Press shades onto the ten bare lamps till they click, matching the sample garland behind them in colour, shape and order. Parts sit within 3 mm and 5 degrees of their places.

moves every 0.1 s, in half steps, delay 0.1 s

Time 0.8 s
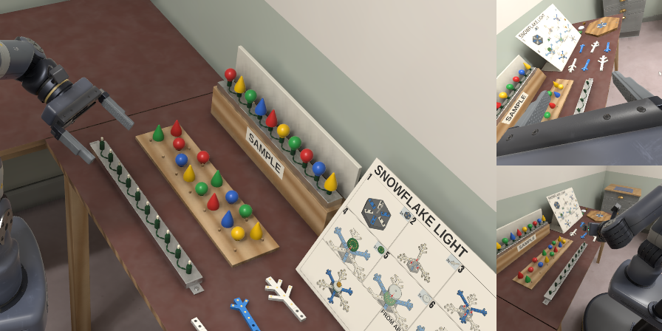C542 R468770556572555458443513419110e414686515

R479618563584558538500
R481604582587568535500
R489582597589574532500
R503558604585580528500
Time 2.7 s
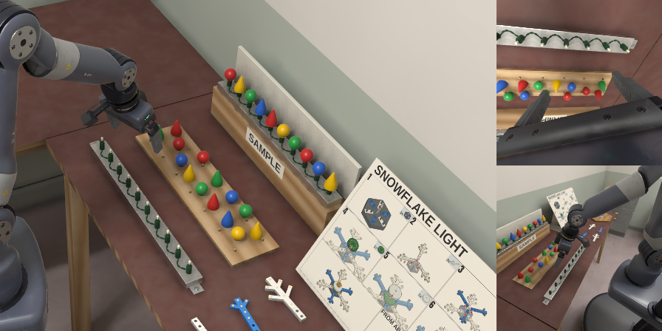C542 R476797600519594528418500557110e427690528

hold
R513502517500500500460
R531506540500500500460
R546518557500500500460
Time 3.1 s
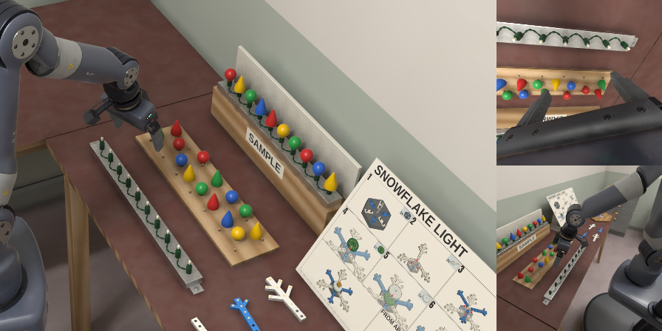C542 R479797604519594528418500557096e430691532

R553528568500502500460
R558536574500502500460
R556536571501500498460
R554538566501500498467
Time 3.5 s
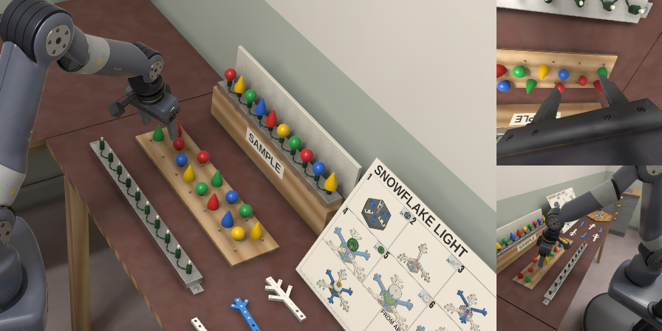C542 R491805619519594527418500557060e441700547

R544536557
R534532543
R522524528
R511512512
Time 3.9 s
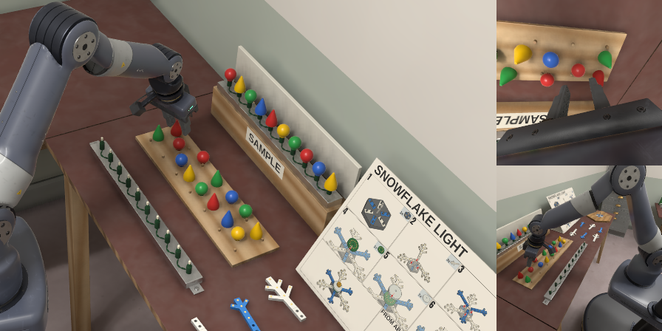C542 R499812629520594527418501557036e447709557

R503502503
hold
R499498497
R499502497
R497516495
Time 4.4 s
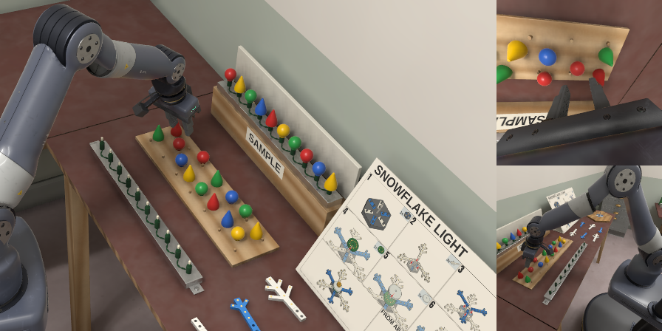C542 R499812630520594527418501557036e448709557

R496530494
R496538494
R497536497
R499530497
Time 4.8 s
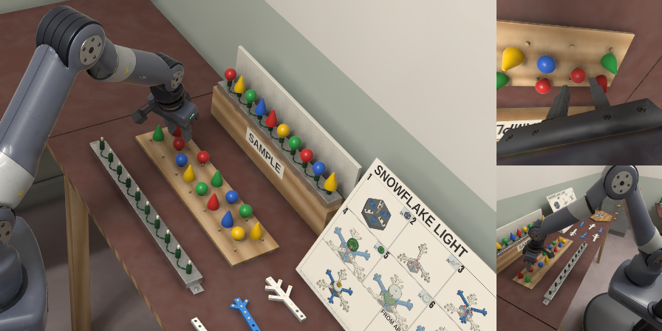C542 R498819630520594527418501557036e450712560

R499518497
R499508497
hold
hold
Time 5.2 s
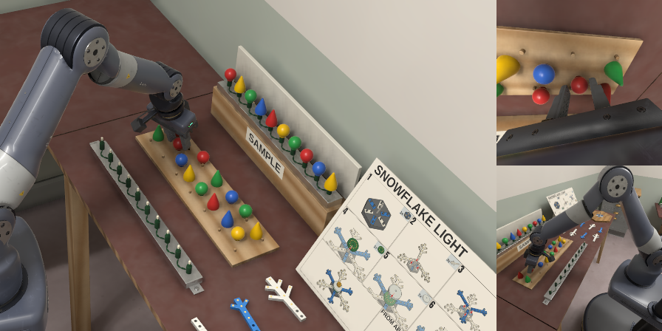C542 R498823630520594527418501557036e450713561

R499498497
R499498497500500500464
hold
hold
hold
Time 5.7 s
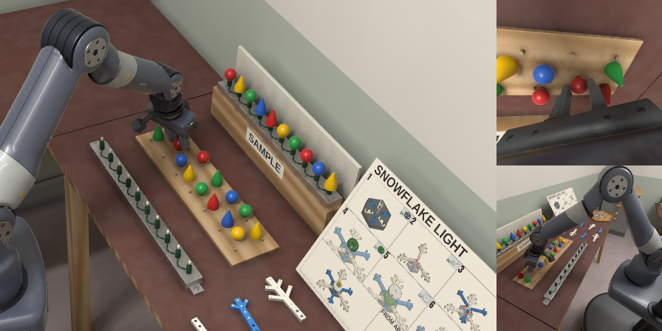C542 R498823630520594527418501557029e450713561

R499496497
R489480496
R473464493
R447460489500494500500
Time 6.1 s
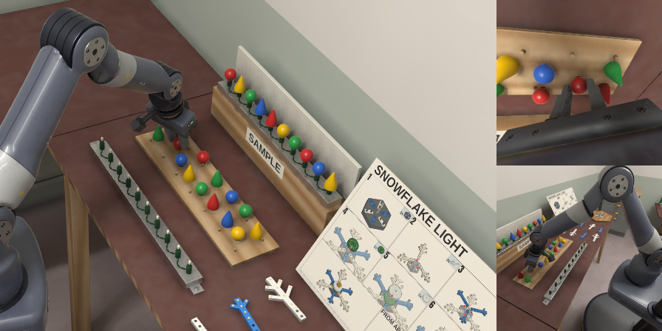C542 R497820629520594527418501557028e448711559

R423464483499488502500
R411470481499484502500
R410474481500482500500
R408476480500482500500
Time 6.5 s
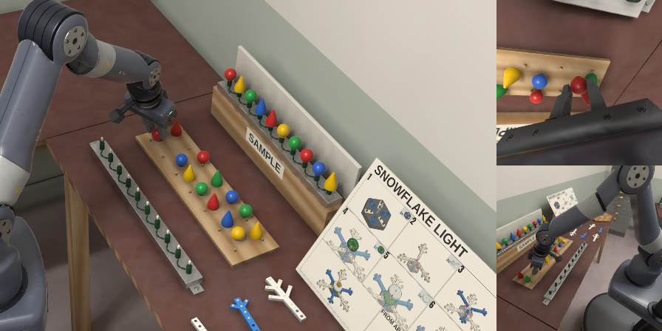C542 R483814627517594528414500551028e441704555

R408478480499482502500
R413480482499484502500
R422486482499486502500
R437492486501490503500
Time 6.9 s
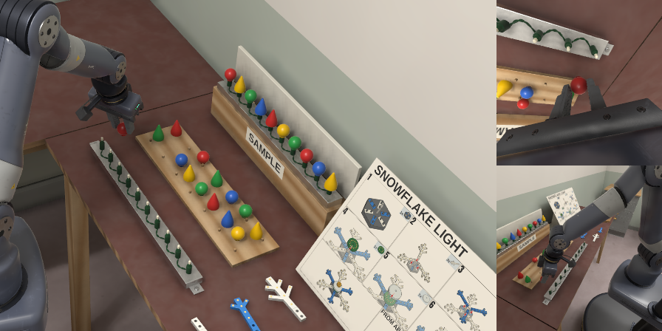C542 R461809622513594530408500539028e429696547

R459498491502494501500
R479502493500496500500
hold
hold
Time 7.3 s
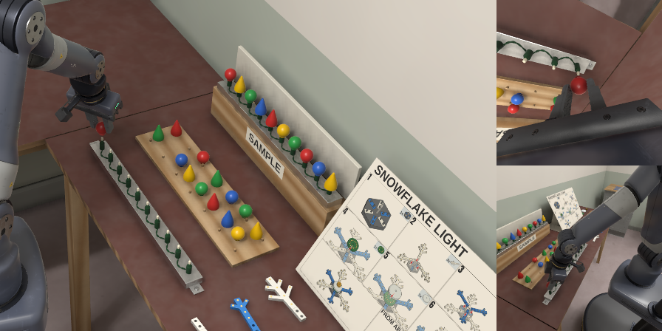C542 R453809621511594531406500534028e426695545

hold
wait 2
R503498499
hold
hold
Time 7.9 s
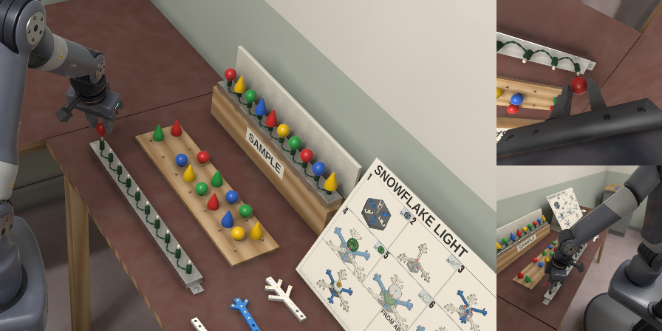C542 R454809621511594531406500534028e427695545

hold
R498508499
R497516501
R500522500
R501524498
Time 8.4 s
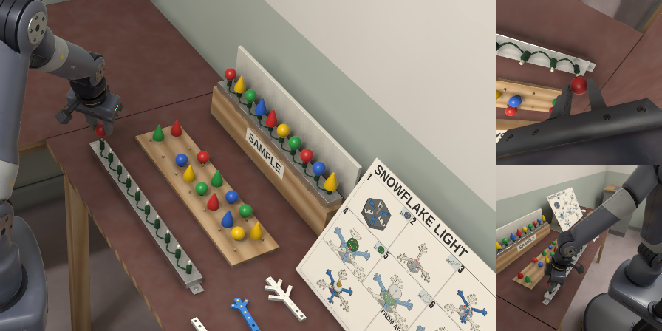C542 R453812621511594531406500534028e427697548

R501524498
R499522497
R499522496
R499520496
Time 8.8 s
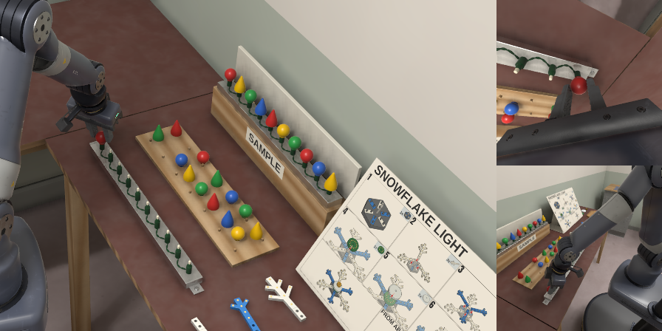C542 R453816621512594532406500534028e428698550

R499526496
R499528496
R499530496
hold
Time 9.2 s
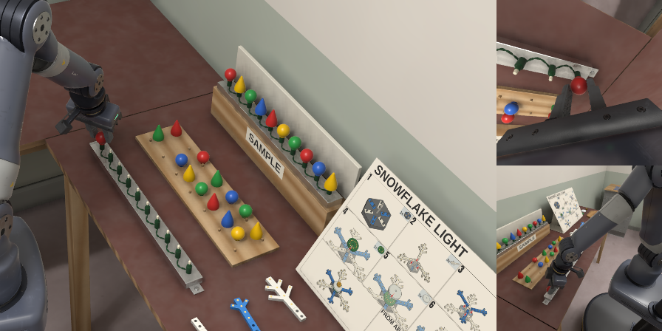C542 R453817621512594533406500534029e428698551

R499526496496500501500
hold
hold
R499514496
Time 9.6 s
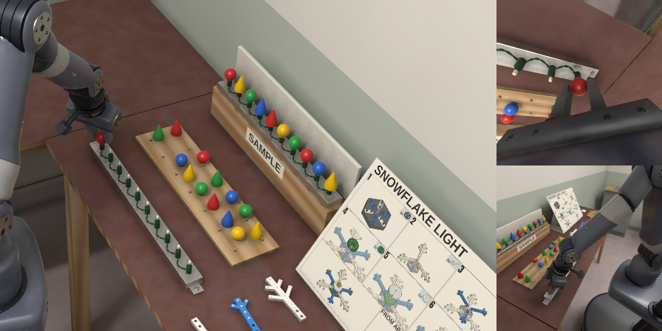C542 R453817621513593533406500534028e428698551

R499504496
R501498498
R501494498
R501492498
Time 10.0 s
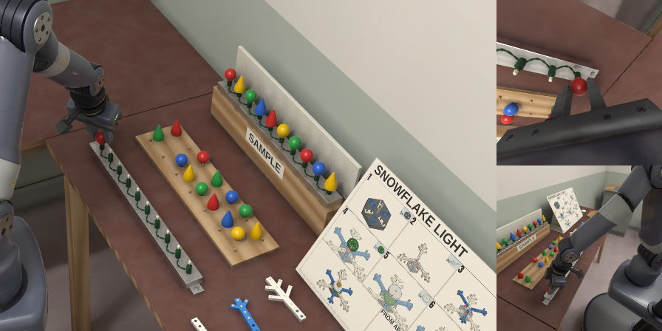C542 R453817621512594531406500534028e428699551

hold
hold
R501492498500500500510
R501492498500500500508
hold
